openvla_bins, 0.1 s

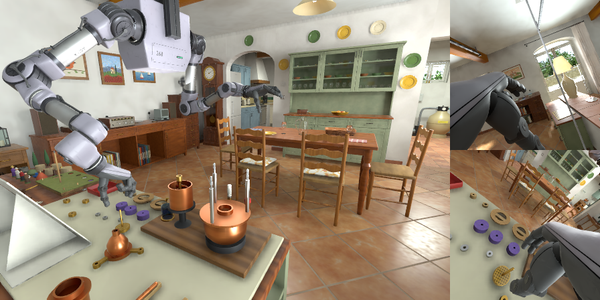R -359 160 735, 2 97 25, 53 -22 82, 62, tips 15 8 124, 24 85 126, 5 85 125, -11 40 66, -27 37 59. L 209 -226 1045, 44 82 -38, -70 57 43, 96, tips 15 12 123, 26 -105 124, 5 -106 125, -16 -106 122, -40 -102 103. Base. Camera 467, -1 -97 -25

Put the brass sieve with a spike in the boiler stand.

128 130 129 128 128 128 165 128 128 128 128 128 128 128 128 128 128 128 128 128 128 128 128 128 128 128 128 128 255 128 128 128 128 128 128 128 128 128 128 128 128 128 128 128 128 128 128
